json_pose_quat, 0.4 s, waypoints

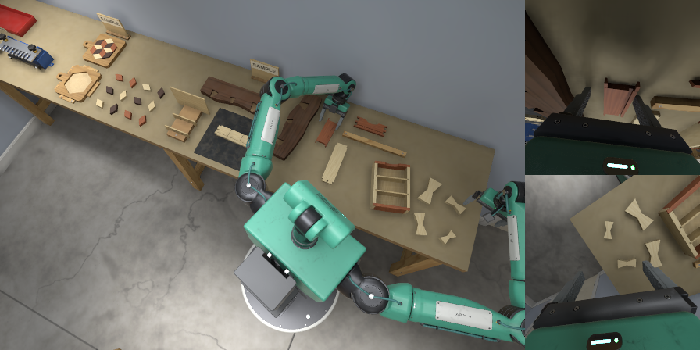R 582 -395 1038, 0 0 -100, 0 100 0, 110. L 630 305 840, -49 -9 -87, 17 -99 0, 80. Base. Camera -128 -94 2204, 23 31 -92, 68 -73 -7
{"right": {"position": [0.582, -0.395, 1.038], "rotation": [0.001, 0.000, -1.000, 0.000], "gripper": 0.110}, "left": {"position": [0.630, 0.305, 0.840], "rotation": [0.024, 0.962, 0.083, -0.258], "gripper": 0.080}, "base": [0.000, 0.000, 0.000]}

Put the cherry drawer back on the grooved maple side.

{"right": {"rotation": [0.001, 0.000, -1.000, -0.001]}, "left": {"position": [0.630, 0.306, 0.837], "rotation": [0.023, 0.962, 0.081, -0.258]}, "base": [0.000, 0.000, -0.001]}
